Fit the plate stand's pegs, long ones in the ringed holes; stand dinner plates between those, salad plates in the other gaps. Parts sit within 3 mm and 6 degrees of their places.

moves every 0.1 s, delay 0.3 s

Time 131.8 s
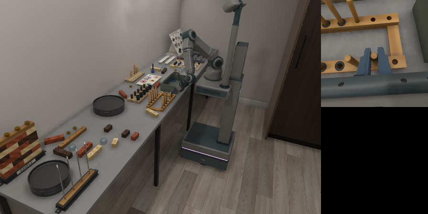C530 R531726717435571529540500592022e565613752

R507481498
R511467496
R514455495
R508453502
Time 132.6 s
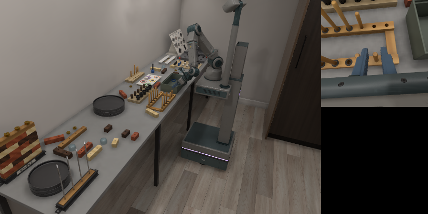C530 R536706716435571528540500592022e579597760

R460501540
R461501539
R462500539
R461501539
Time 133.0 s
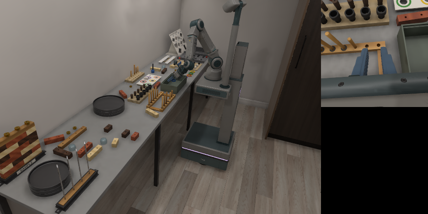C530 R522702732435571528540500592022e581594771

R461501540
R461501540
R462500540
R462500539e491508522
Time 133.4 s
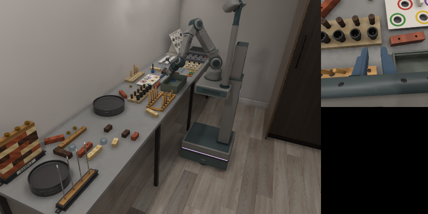C530 R506702749435571528540500592022e579595780

R461500539
R461501540
R461500539
R462501539
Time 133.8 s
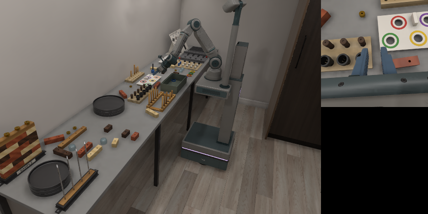C530 R490703767435571528540500592022e576598789

R462501540
R462500540
R461500540e486518520
R461501539e485521520
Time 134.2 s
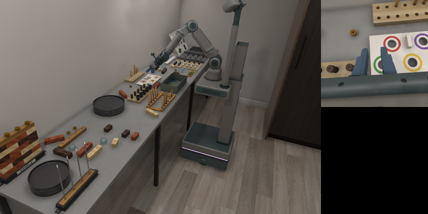C530 R474703784435571528540500592022e571603796

R461501540e485523519
R462500539500500500500e485524518
R463500538e484527519
R467501535
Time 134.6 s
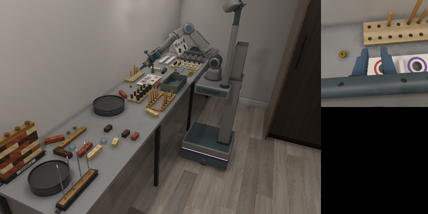C530 R458704801435571528540500592022e565612804

R473501527
R482500518
R492499508
R498499502
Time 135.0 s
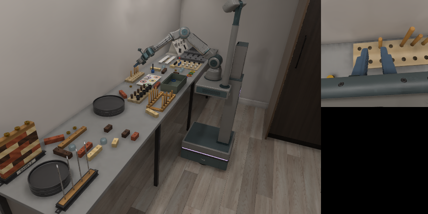C530 R444704817435571528540500592022e559623812

hold
hold
hold
hold
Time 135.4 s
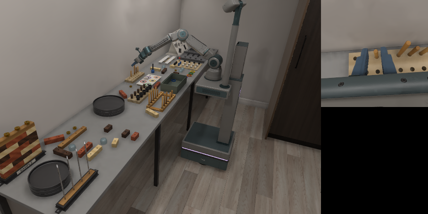C530 R441704821435571528540500592022e558625813

R500500498
hold
hold
hold
R497509502
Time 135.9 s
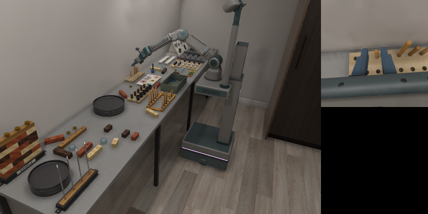C530 R441704820435571528540500592022e558625812

R493520504
R489531505
R487534506
R488532506
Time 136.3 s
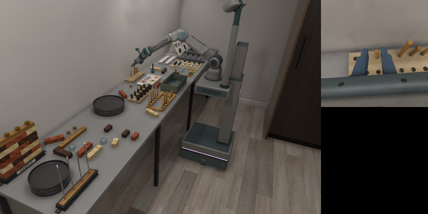C530 R439708821435571528540500592022e556628812

R490527505
R492522504
R494517503
R497510502
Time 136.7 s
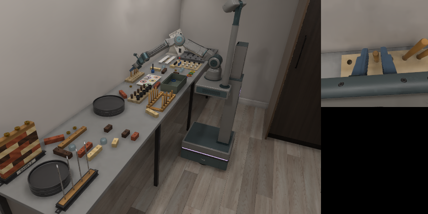C530 R434721823435571528540500592022e551639812

hold
R500499500
R500499500500500500478
hold
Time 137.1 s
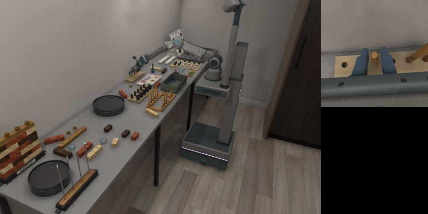C530 R433726824435571528540500592022e549643812

hold
hold
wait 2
R500486500
R500470500e508486506
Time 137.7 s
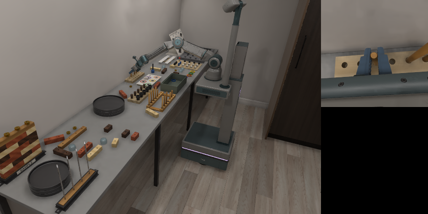C530 R433726824435571528540500592011e549643812

R501455500e511480508
R502450500
R504446496
R509448492
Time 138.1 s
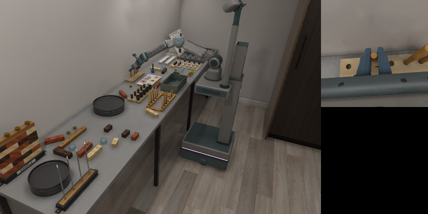C530 R433715824435570529540500592011e552638813

R519456483
R528468474
R536481468
R540492465e524465487
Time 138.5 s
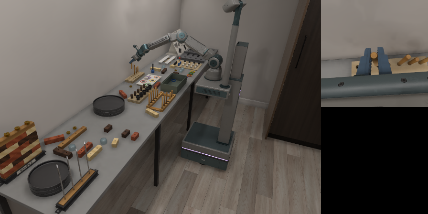C530 R437694821435570528540500592011e558625813

R541499464e522469485
R541501464
R541500463
R541500464
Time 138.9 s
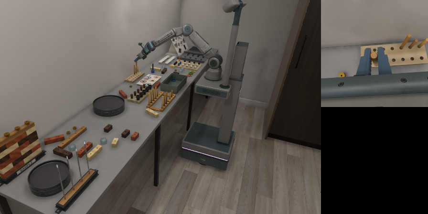C530 R452689806435570528540500592011e568609806

R541500464
R541501464
R541501464
R541500463e518486485
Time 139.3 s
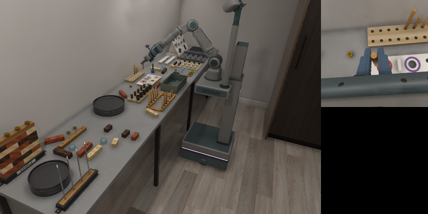C530 R469689790435570528540500592011e577598797

R541500464
R541500464
R540500464
R541500464
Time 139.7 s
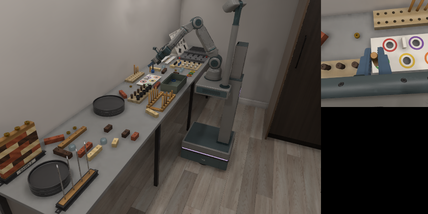C530 R486689774435571528540500592011e585592790

R541501463
R541500463
R541500464500500500500
R541500464
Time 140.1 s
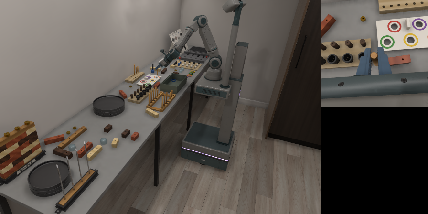C530 R503689758435571528540500592011e592588782

R541501464
R540503464
R538511466e492505485
R535521469e480511483
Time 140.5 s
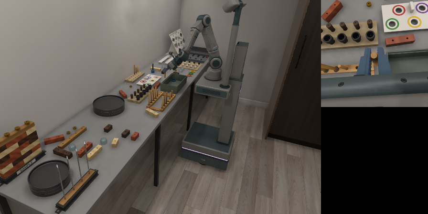C530 R520689742435570528540500592011e597585775

R525536477
R515545485
R507546493
R502541498
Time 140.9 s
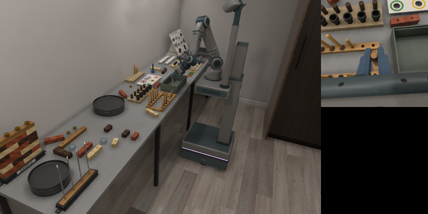C530 R534697729435571528540500592011e589590767

R501534500
R500527500
R500515500
hold
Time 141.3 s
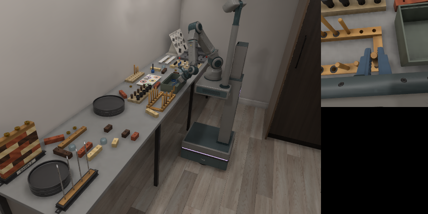C530 R536715727435571529540500591011e575601760

hold
hold
hold
hold
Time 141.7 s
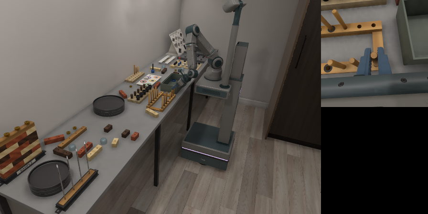C530 R536719727435571528540500592011e572603758

hold
R500500501
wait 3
R500501500
R499502499
R499504499
R500505499
R500506500
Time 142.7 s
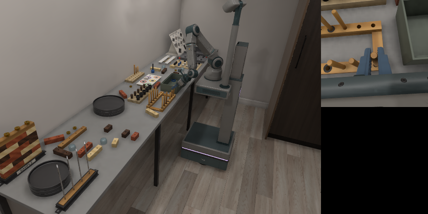C530 R536719727435571528540500592011e572604758

R500506500
R500506500
R500506500
R500506500
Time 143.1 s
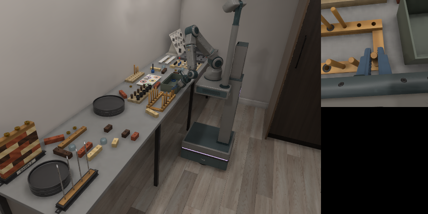C530 R535722727435571529540500591011e570606757

R500505500
R500505500
R500506500
R500506500
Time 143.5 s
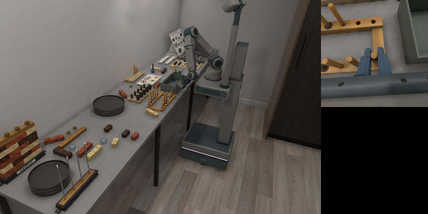C530 R535724727435571529540500592011e568608756

R500504500
R500500500
hold
hold
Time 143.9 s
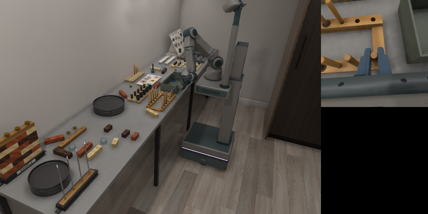C530 R535726727435570529540500592011e567609755

hold
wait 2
R500500500500500500511
hold
hold
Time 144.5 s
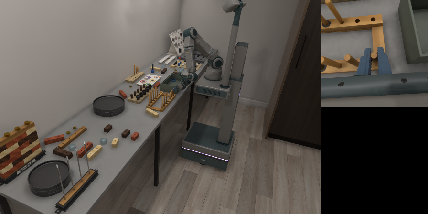C530 R535726727435571529540500592011e567609755

hold
R502496500
R506484499
R510469497
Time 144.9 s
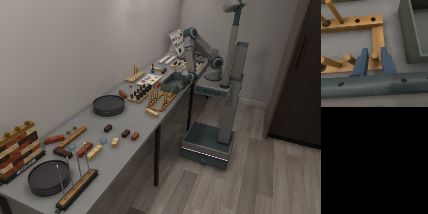C530 R535726727435571529540500592022e567609755

R514456496
R511451500
R498459516
R482472532
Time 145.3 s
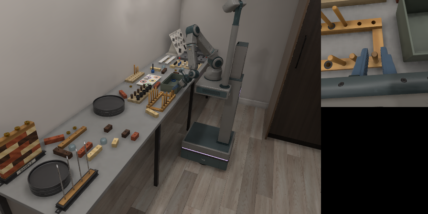C530 R539714725435571528540500592022e577600758

R470487542
R465497544
R464501545
R463501545
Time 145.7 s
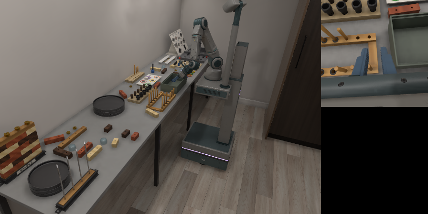C530 R534702736435571528540500592022e590589769

R464500545e496501524
R464501545
R464501546
R464501545
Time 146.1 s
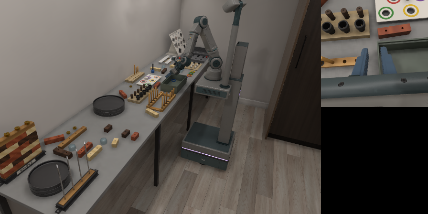C530 R519702756435571528540500592022e590589779

R464500545
R464500545
R464500545
R464501545
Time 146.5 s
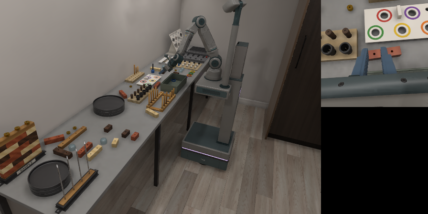C530 R504703775435571528540500592022e587591787

R464501545
R464501545
R464500544
R464500544
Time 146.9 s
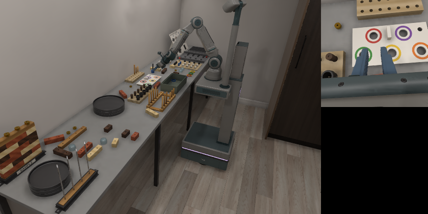C530 R490703795435571528540500592022e582595796

R464501545
R464501545e484518517
R464501544e483520516
R464500545e482522516
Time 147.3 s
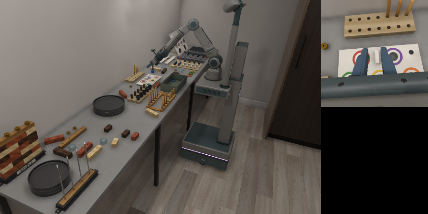C530 R475703815435571528540500592022e576601803

R465500544500500500500e483525521
R466500542e486529529
R472500535
R480500526
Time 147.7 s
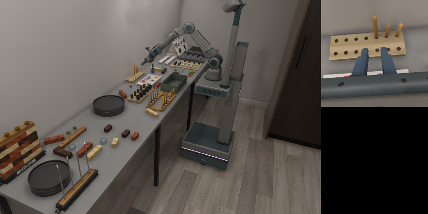C530 R460704834435571528540500592022e569610811

R490499512
R497500503
hold
hold
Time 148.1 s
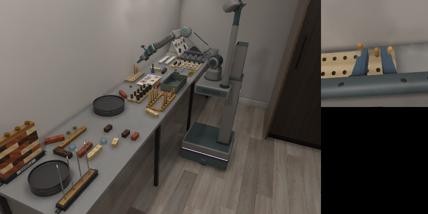C530 R452704846435571528540500592022e566620821

hold
R500499500
R500499499
hold
hold
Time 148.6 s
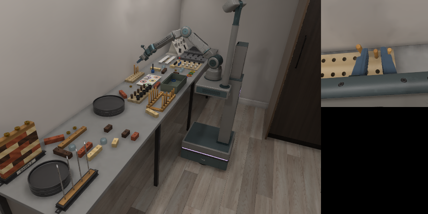C530 R452704845435571528540500592022e566619820

hold
R494515502
R489530505
R485542507
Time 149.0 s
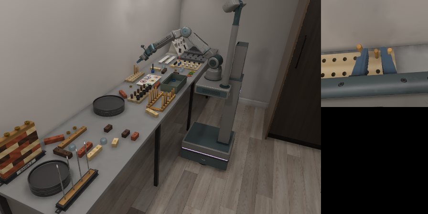C530 R452704845435571528540500592022e566619820

R485541508
R487535506
R490526504
R495514502
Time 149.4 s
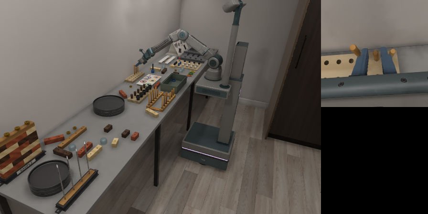C530 R446719848435571528540500592022e559631821

hold
hold
R500499500499500500478
hold
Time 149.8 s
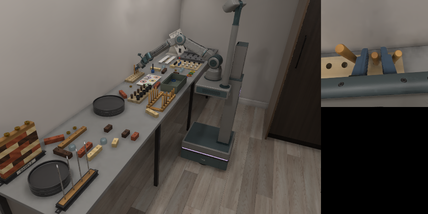C530 R444726849435571528540500592022e555638821

hold
hold
hold
hold
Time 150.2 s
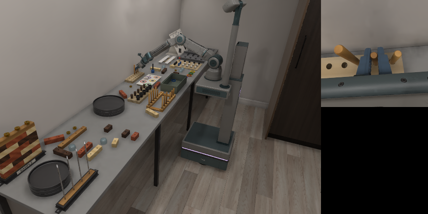C530 R444726849435571528540501592011e556638821

R501484500
R501467500
R501452500
R501447500
R503444494
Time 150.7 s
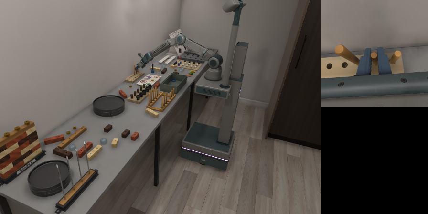C530 R443722849435571528540500592011e558634822

R509447486
R517458473
R524472462e519462480
R528485455e518464473
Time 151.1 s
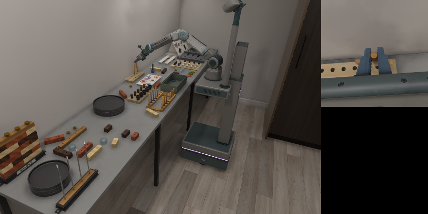C530 R445700848435571528540501592011e565623823

R530495453e516467468
R531500451e515471466
R531500451e514474467
R531500451e515478470
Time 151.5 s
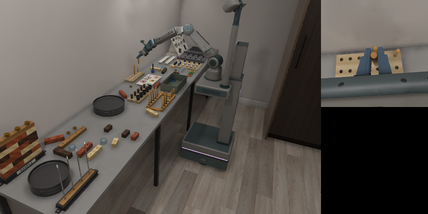C530 R454689831435570528540501592011e573607812

R531500451e515481472
R531501452e515484475
R531500452501501500500e514486477
R531501451
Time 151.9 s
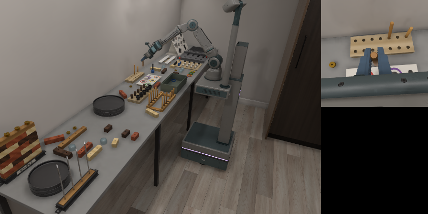C530 R467689810435571528540501592011e579597798

R531501450
R531500451
R531499452
R531500452
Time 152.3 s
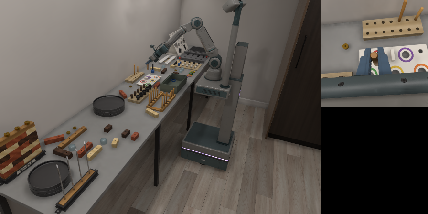C530 R479689789435570529541500591011e584592788

R531501452
R531500451
R531501452
R530508453
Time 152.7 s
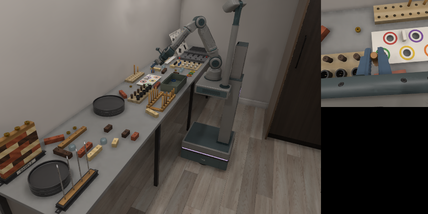C530 R492689768435570529541500591011e589589780

R527517456
R521533466
R514545477
R507549489
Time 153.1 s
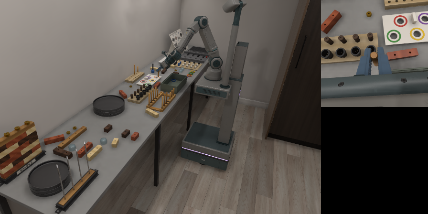C530 R504691747435570529541500591011e588590772

R502545496
R501537499
R500528500e480518496
R500515501
